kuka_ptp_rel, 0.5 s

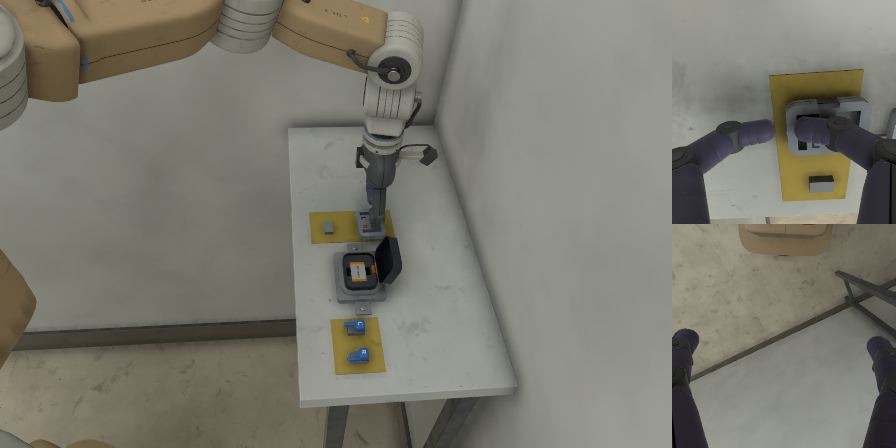R joints 140 -8 -99 93 -69 48 106, 284 2 330, 0 0 -100, 0 100 0, 126, tips 0 -74 146, 0 74 147. L joints 67 75 -87 56 -70 6 -170, 279 659 15, 0 0 -100, 48 -88 0, 13, tips 0 15 130, 0 -14 130. Torso joints 553. Base. Camera 460 62 688, -25 60 -76, 90 43 5

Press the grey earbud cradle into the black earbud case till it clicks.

L: PTP_REL {A1 3.04, A2 1.20, A3 2.27, A4 7.58, A5 -4.51, A6 -3.83, A7 5.54}
L: GRIP(13.0)
